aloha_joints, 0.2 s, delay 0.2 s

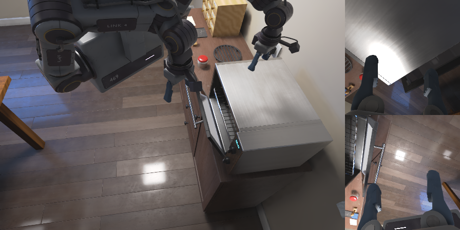R joints 152 0 65 95 57 -60 9, 311 1 1243, 0 0 -100, 0 -100 0, 72. L joints 155 -3 -34 103 -28 -54 -7, 377 344 1189, 0 0 -100, 0 -100 0, 72. Torso joints 670. Base. Camera 606 -291 1712, -42 38 -82, 68 74 0
[2.709, -0.058, -0.586, 1.795, -0.493, -0.948, -0.114, 1.00, 2.654, -0.006, 1.142, 1.654, 1.000, -1.044, 0.163, 1.00, 0.670, 0.000, 0.000, 0.000]

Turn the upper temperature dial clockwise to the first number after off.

[2.696, -0.058, -0.585, 1.804, -0.488, -0.927, -0.119, 1.00, 2.638, -0.001, 1.147, 1.670, 0.994, -1.020, 0.176, 1.00, 0.627, 0.000, 0.000, 0.000]
